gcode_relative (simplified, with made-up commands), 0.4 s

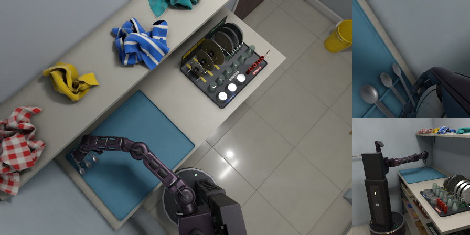R 586 -466 91, 15 -19 -97, 77 64 -1, 10, tips 14 23 90, 15 55 91, 5 36 62, -8 34 55, -18 33 50. Base. Camera 82 -332 1290, -4 -21 -98, -98 18 0

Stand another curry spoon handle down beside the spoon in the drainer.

G91 G1 X-4.3 Y-1.5 Z-22.0 A0.0 B-0.4 C-0.5 S10.5
